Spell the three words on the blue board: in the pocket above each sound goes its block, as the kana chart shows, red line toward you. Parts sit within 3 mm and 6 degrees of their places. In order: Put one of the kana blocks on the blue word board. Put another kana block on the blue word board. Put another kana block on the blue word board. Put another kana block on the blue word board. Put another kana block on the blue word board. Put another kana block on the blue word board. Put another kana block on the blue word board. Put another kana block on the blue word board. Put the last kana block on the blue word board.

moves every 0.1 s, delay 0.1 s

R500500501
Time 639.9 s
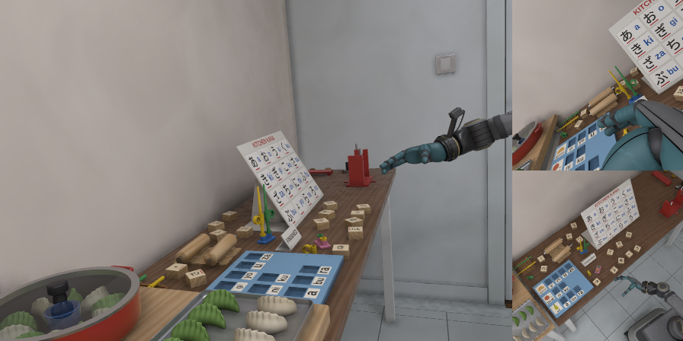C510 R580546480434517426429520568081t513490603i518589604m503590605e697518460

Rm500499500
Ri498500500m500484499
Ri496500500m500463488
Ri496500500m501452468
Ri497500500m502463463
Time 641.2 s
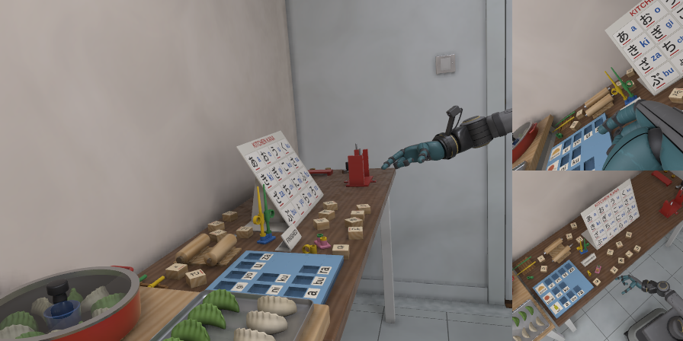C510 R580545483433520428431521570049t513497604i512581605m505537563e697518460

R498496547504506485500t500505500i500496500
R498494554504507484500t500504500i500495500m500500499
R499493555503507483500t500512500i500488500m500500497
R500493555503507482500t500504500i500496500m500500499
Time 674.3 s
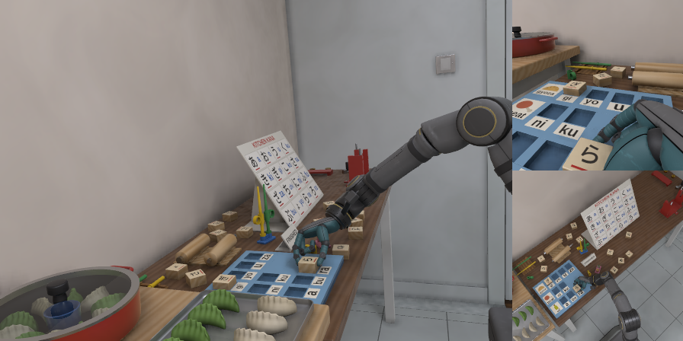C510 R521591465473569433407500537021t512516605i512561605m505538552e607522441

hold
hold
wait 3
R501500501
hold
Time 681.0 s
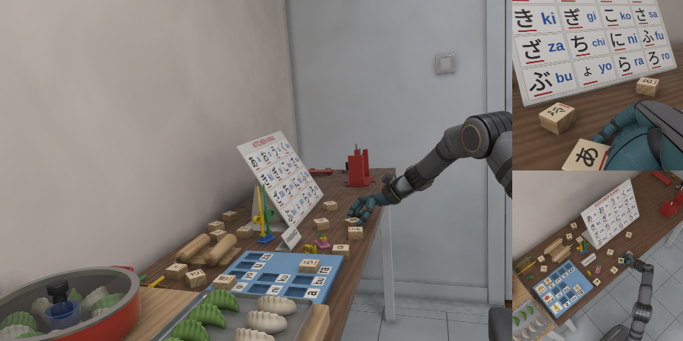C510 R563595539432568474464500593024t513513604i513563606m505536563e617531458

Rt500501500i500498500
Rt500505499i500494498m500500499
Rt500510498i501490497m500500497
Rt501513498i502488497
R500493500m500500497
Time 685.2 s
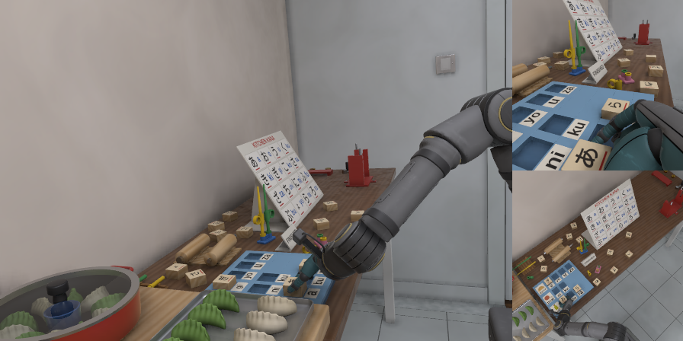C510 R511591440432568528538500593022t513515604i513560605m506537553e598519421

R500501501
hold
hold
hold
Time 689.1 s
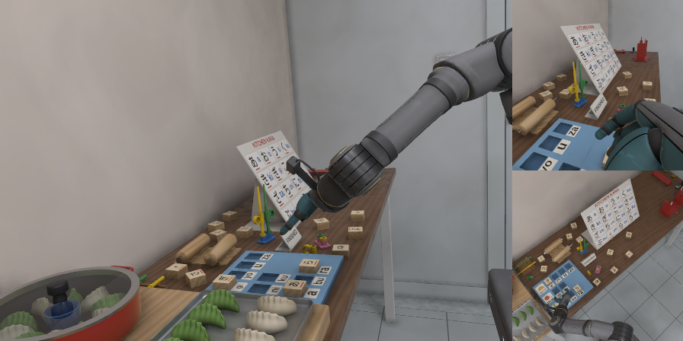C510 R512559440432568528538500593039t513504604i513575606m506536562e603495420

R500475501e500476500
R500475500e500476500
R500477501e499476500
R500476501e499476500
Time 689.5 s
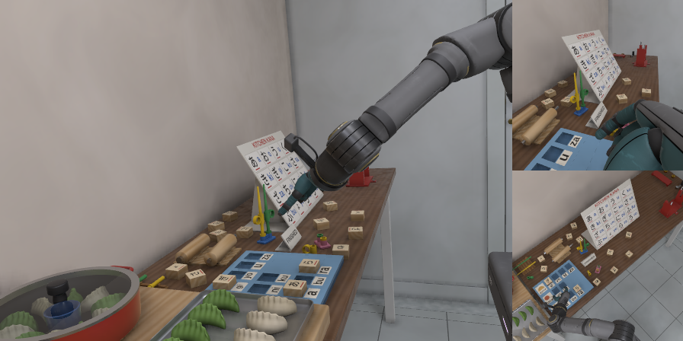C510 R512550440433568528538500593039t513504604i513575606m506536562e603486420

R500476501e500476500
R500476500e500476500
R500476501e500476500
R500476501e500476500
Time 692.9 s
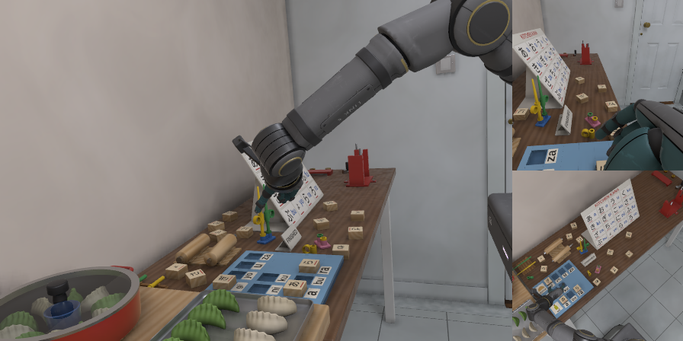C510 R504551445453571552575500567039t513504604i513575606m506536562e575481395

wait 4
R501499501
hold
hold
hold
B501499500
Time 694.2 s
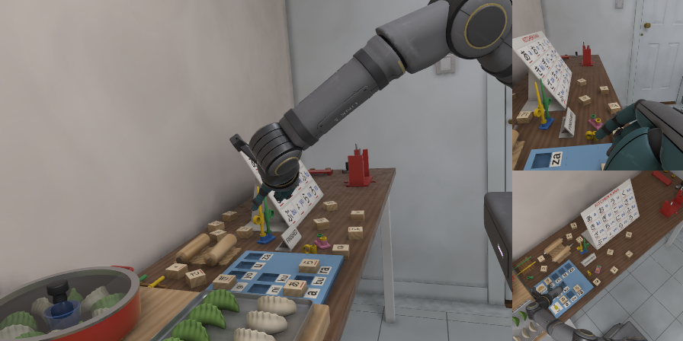C510 R502550448453571553575500567039t513504604i513575606m506536562e574482397

B529470499
B534465499
B539460499
B543456499
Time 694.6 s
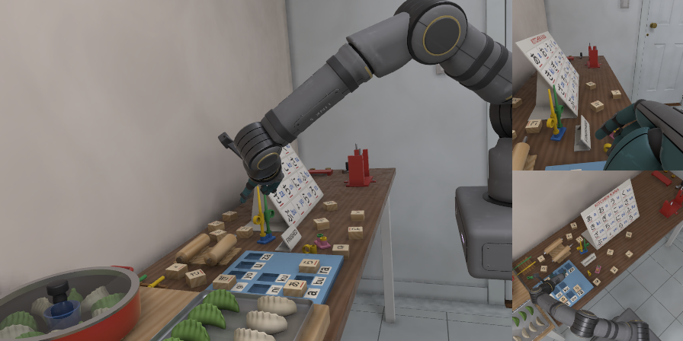C510 R495550466453571553575500566039t513504604i513575606m506536562e568482412

B546453499
B548451500
B549449500
B549448499
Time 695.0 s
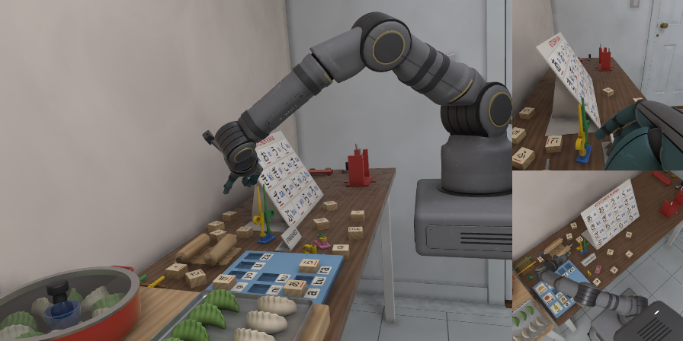C510 R484550492453571553575500566039t513504604i513575606m506536562e557482438

B549449499
B548451499
B546453499
B543456499
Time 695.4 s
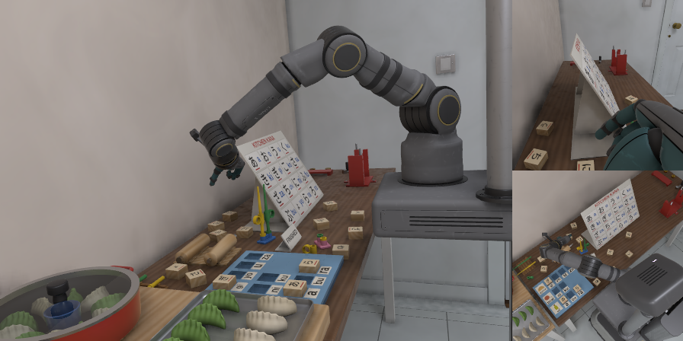C510 R473551520453571553575500566039t513504604i513575606m506536562e546482465

B539460499
B534465499
B528470500
B523476500
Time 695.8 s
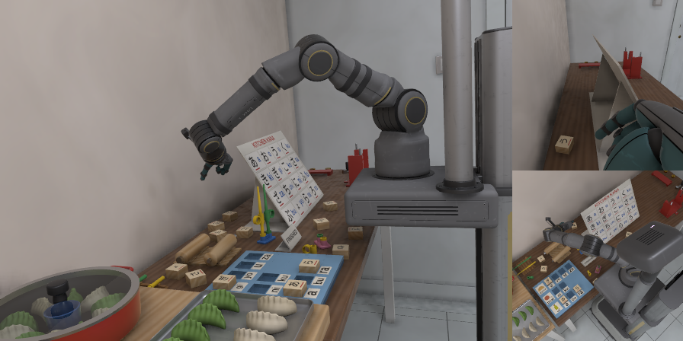C510 R465551542453571553575500566039t513504604i513575606m506536562e537482488

B517483500
B511490500
hold
hold
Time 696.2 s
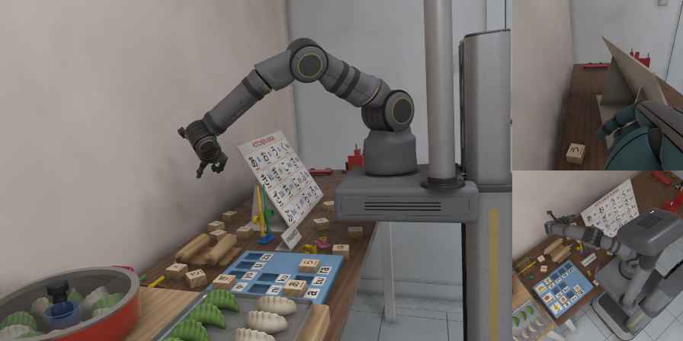C510 R461551550453571553575500566039t513504604i513575606m506536562e533482498

hold
hold
hold
R501510508
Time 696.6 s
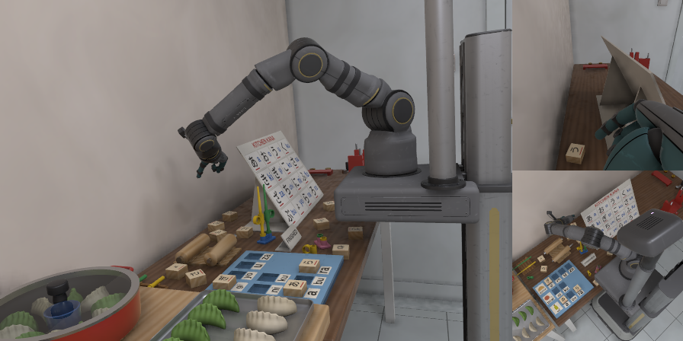C510 R461550550453571553575500566039t513504604i513575606m506536562e533482498

R502522515
R503535524
R505543530
R507546535
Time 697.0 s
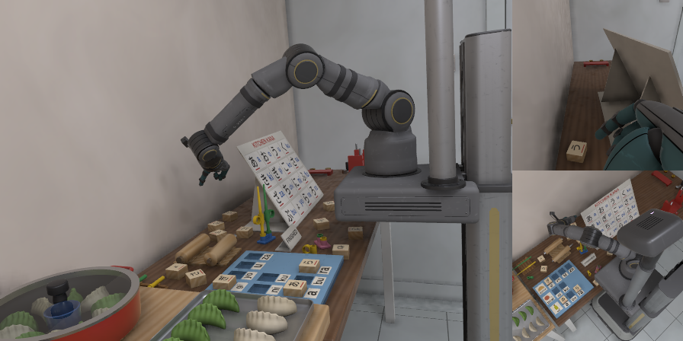C510 R462559556453571553575500566039t513504604i513575606m506536562e530485499

R509546537
R510542539498502499500e486526514
R511537539497503498500e487524521
R509529536497504498500e490519527
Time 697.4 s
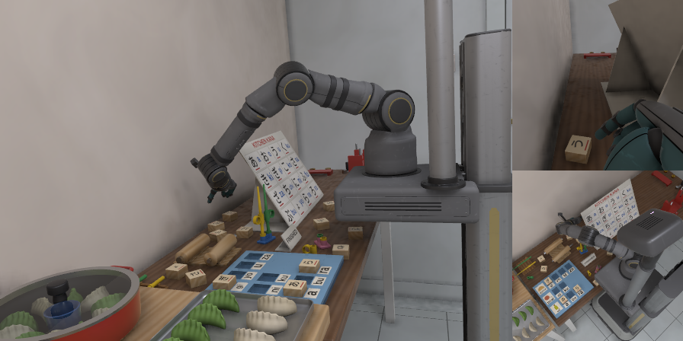C510 R465576570455572553576500565039t513504604i513575606m506536562e524494504

R507522529497504498500
R504512517
R502504507
hold
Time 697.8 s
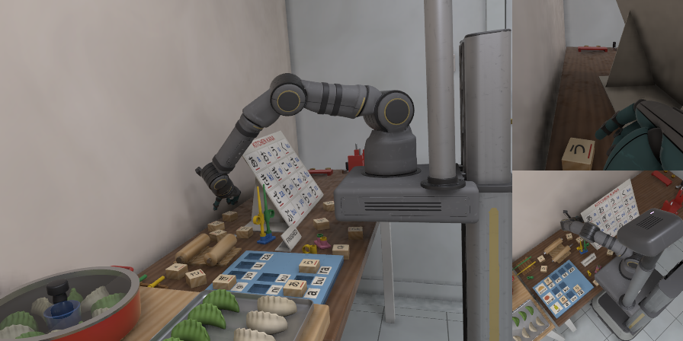C510 R467584579459574553579500561039t513504604i513575606m506536562e521500513

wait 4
R500500500
hold
hold
R503507511t500502500
R505515521500501500500t500506500i500496500m500500499
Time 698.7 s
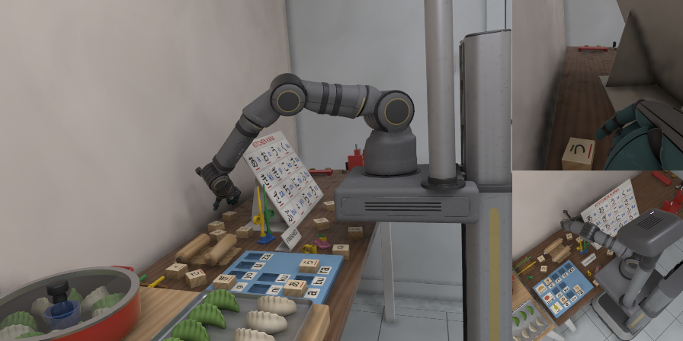C510 R467584579459574553579500562039t513504604i513575606m506536562e521500513

R506519525t500502500i500499500m500501500
R505519521t500503500i500498500
R504516515t500507500i500494500m500500499
R503513511t500504500i500496500m499500500
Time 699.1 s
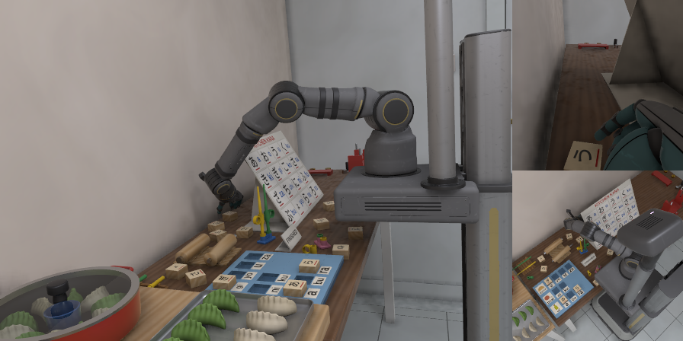C510 R468590586460574553579500561035t513508605i513573606m506537562e520505517

R502510507t500504500i500496500
R502508505t500503500i500495500m500500501
R501505503t500503500
Rt500504500i500495500
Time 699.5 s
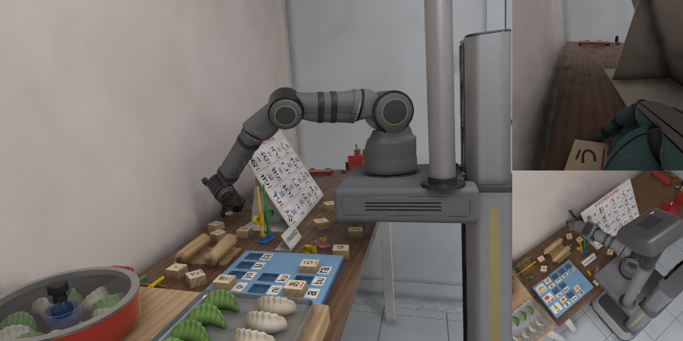C510 R469594589459574553579500561027t513513605i513568606m505537562e519509519

Rt500504500i500494500
Rt500501500i500496500
Rt500504499i500495499m500500499
Rt500509498i501491498m500500497
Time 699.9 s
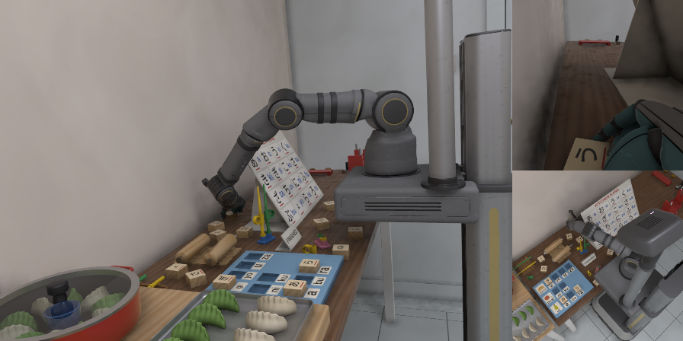C510 R469595590459574553579500561023t513515605i513563606m505537563e519510520

Rt501513497i502488497
R500498500m500500497
R500488500t501513498i501487498m500500497
R500477498
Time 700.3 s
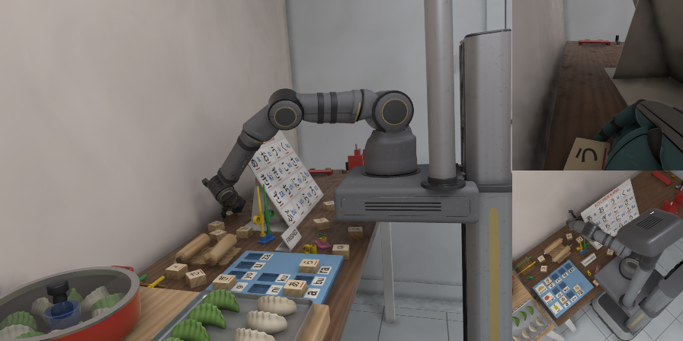C510 R469595590459574553579500561021t513516604i513562605m505537560e519509520

R498469488499497500500m500500497
R496468475499494500500
R492470462500493500500e508471473
R490474454500494500500m500500498e509477471
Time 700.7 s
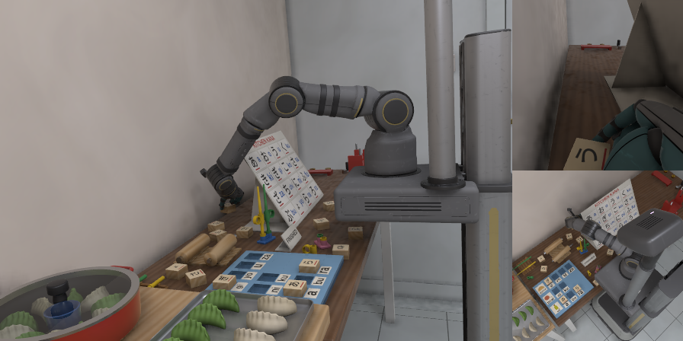C510 R468585585457575551577500564021t513516604i512562606m505537556e521500516

R487478450500494500500
R486480450500494500500
R485480450500494500500m500501498
R484481452500493500500
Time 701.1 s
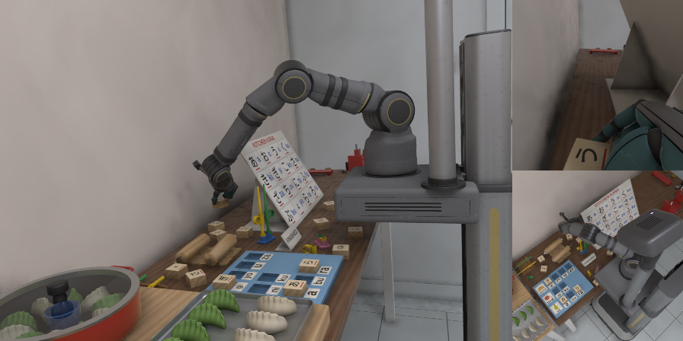C510 R464576567453574548572500570021t513516604i512562606m505537555e525492506

R483485455500492500500
R483490461500491500500e504498484
R488495474500493500500
hold
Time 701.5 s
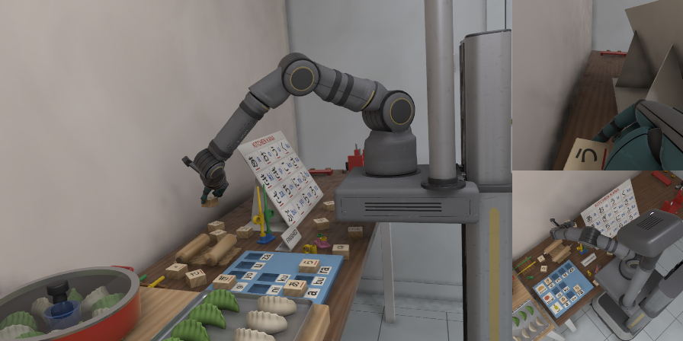C510 R458570550449574543564500577022t513516604i512562606m505538553e528489500

hold
hold
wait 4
R500500502
hold
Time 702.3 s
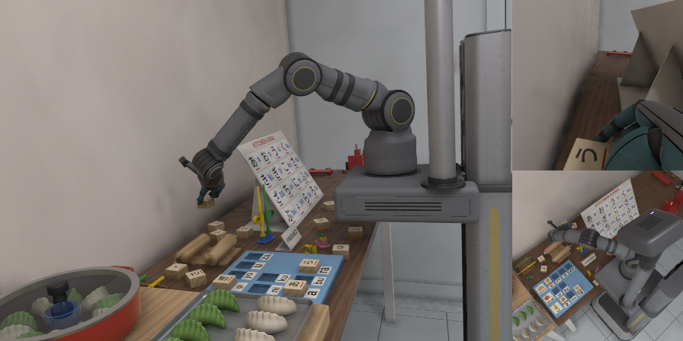C510 R457570547447574541562500579022t513516604i512562606m505538553e528489499

hold
hold
hold
B495504500
B488512500
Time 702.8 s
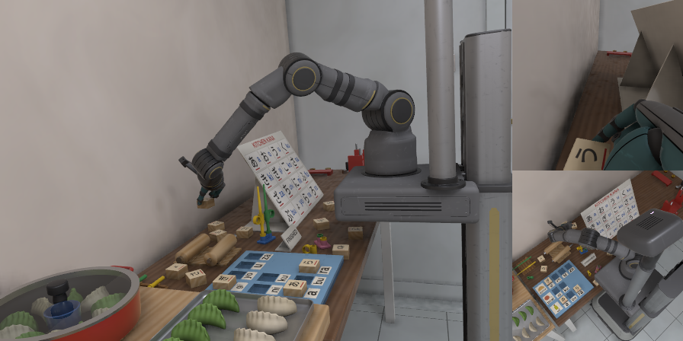C510 R457570547447574541562500579022t513516604i512562606m505538553e528489499

B479521500
B471529501
B463535501
R502499499 B458540501
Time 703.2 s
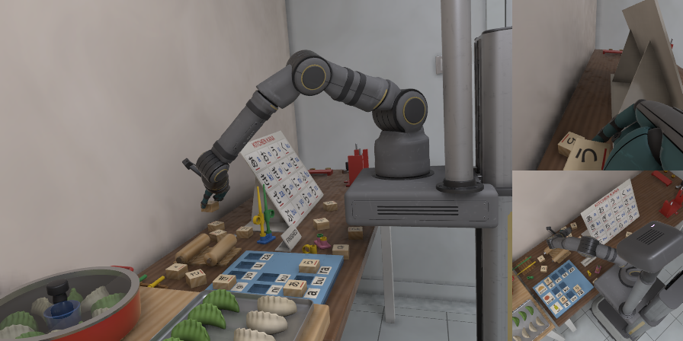C510 R462570534447574541562500579022t513516604i512562606m505538553e532489489

B454544500
B452546500
B452547501
B453545501
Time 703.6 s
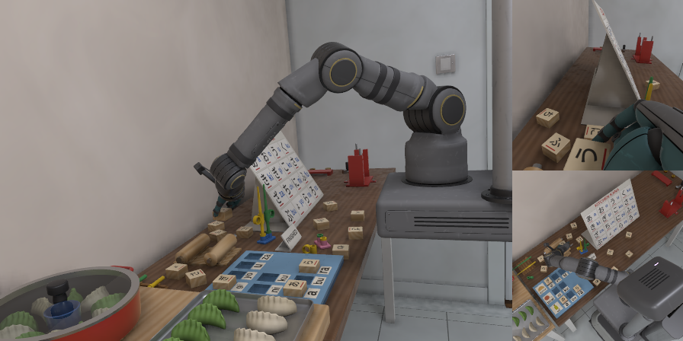C510 R473570509447574541562500579022t513516604i512562606m505538553e543489465

B457542501
B462537501
B468531501
B475524500
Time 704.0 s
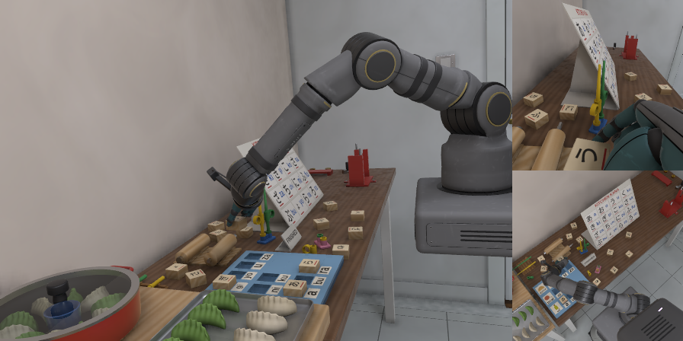C510 R483570486447574541561500579022t513516604i512562606m505538553e553489441

B484516500
R499500502 B493507500
hold
Rt500513498i502487497
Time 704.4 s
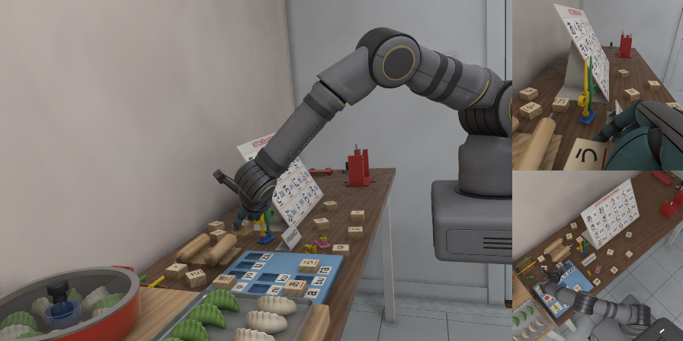C510 R486570479447574541561500579022t513516604i512562606m505538553e558489431

hold
hold
hold
hold
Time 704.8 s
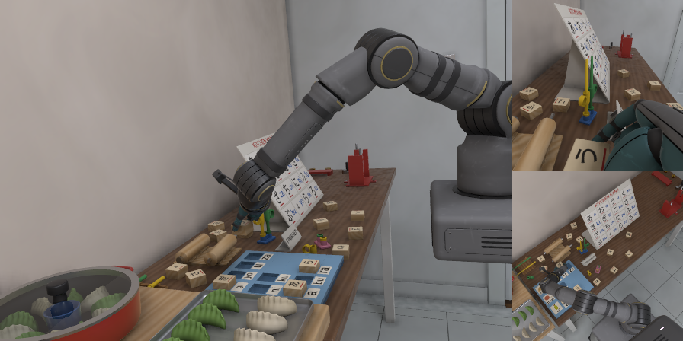C510 R486570479447574541561500579022t512515604i513561605m505538553e558489432

R499514501500497500500
R498529500500495500500
R498536501
R499530501
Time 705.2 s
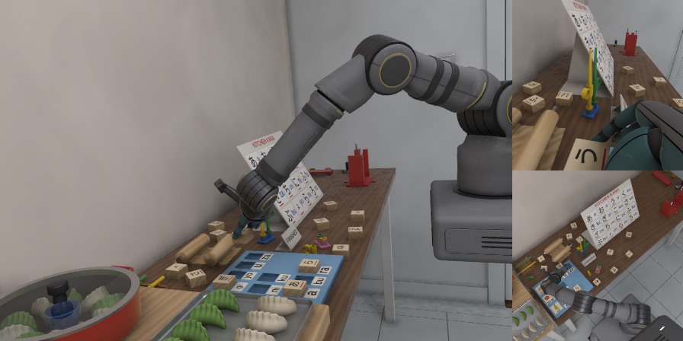C510 R486577479446574539558500581022t512515604i513561605m505538553e557492431

R500518501
R501508501
hold
hold
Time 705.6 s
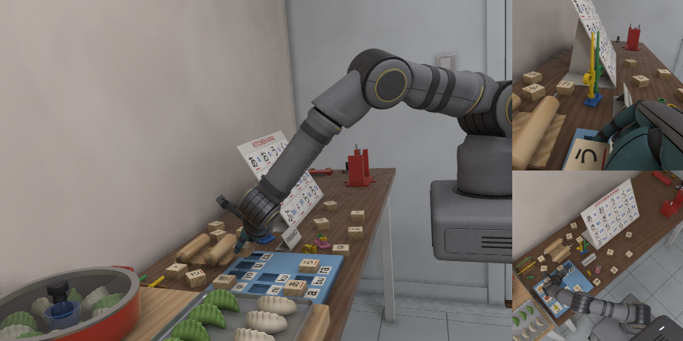C510 R485583479445574539558500581022t512515604i513561605m505538553e554497431

hold
R499506502500497500500
R499512502500495500500
R500516502
R500514501
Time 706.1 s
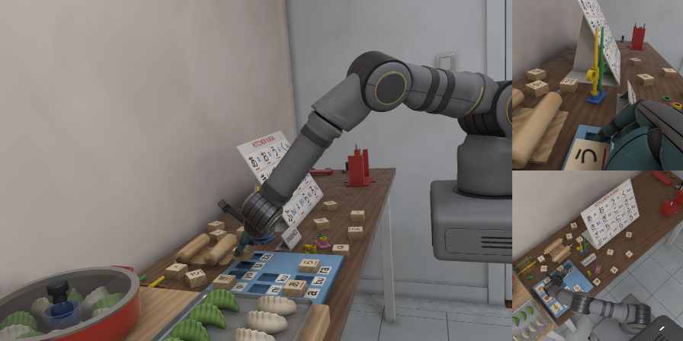C510 R485586479444574537555500584022t512515604i513561605m505538553e554499431

R500511501
R500508501
R501506501
R501506500
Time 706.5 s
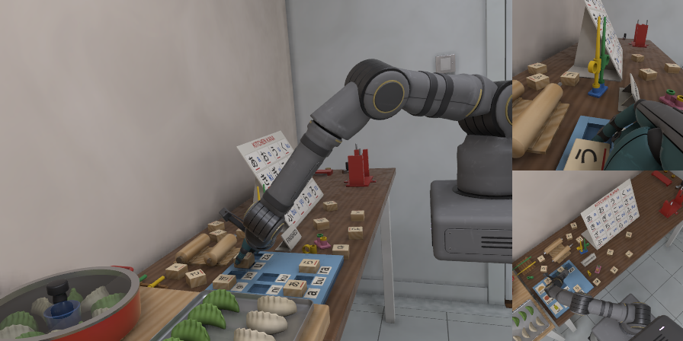C510 R485590479444574536554500584022t512515604i513561605m505538553e553502431

hold
Rt502514497i501489497
R500499501
hold
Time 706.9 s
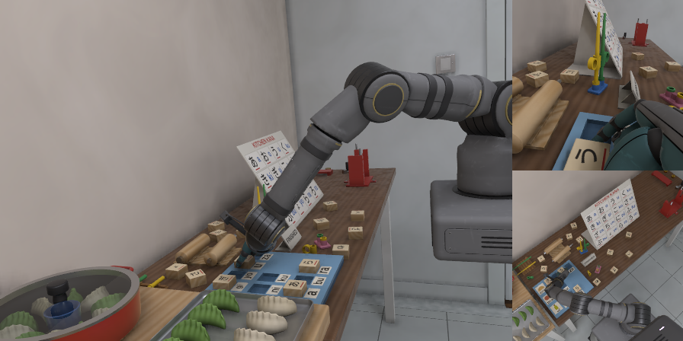C510 R485592479444574536554500584022t513515604i513561605m505538553e553503431

hold
Rt501509499i501491499
Rt500503500i500497500
Rt500499500i500501500
Rt500499500i500501500
Rt500498500i500502500
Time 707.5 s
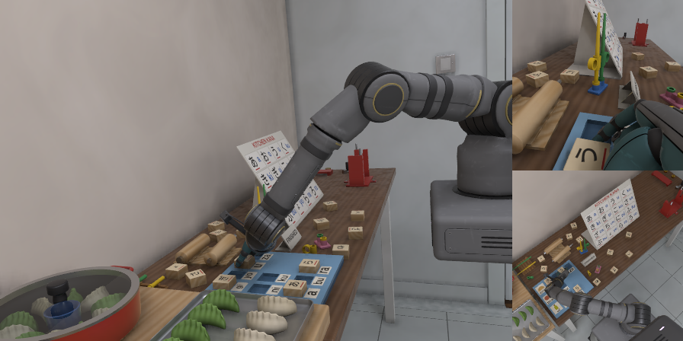C510 R485592479444574536554500584023t513515605i513563605m505538553e553503431

Rt500498500i500502500
Rt500496500i500504500m500500501
Rm500499505
Ri500503500m500498506
